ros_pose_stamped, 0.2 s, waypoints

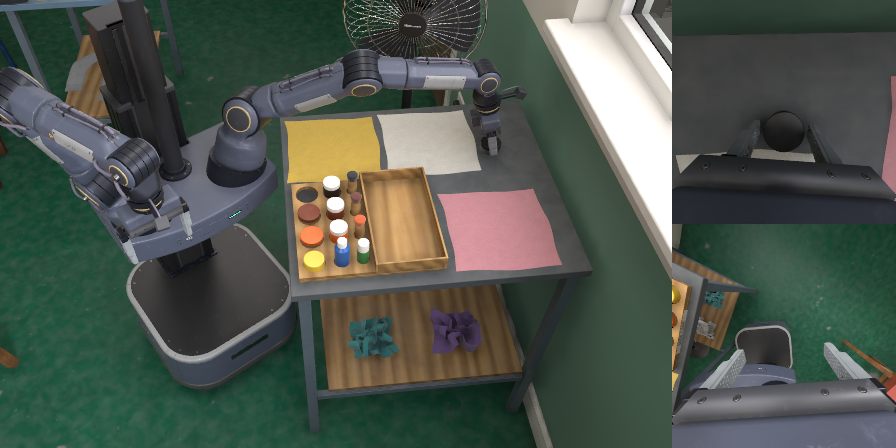R 396 -203 217, 0 0 -100, 0 -100 0, 110. L 460 719 27, 15 20 -97, 79 -61 0, 66. Base. Camera 1276 -413 1238, -52 39 -76, 60 80 -1
right_pose: {position: {x: 0.3958, y: -0.2032, z: 0.2165}, orientation: {x: 1.000, y: 0.000, z: -0.001, w: 0.000}}
right_gripper: {position: 0.1100}
left_pose: {position: {x: 0.4602, y: 0.7192, z: 0.0267}, orientation: {x: -0.891, y: -0.437, z: -0.109, w: 0.056}}
left_gripper: {position: 0.0658}
base: {forward: 0.0000, left: 0.0000, turn_left: 0.000}

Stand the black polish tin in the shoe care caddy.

right_pose: {position: {x: 0.3958, y: -0.2031, z: 0.2165}, orientation: {x: 1.000, y: 0.000, z: -0.001, w: 0.000}}
left_pose: {position: {x: 0.4605, y: 0.7191, z: 0.0268}, orientation: {x: -0.891, y: -0.437, z: -0.113, w: 0.054}}
left_gripper: {position: 0.0575}
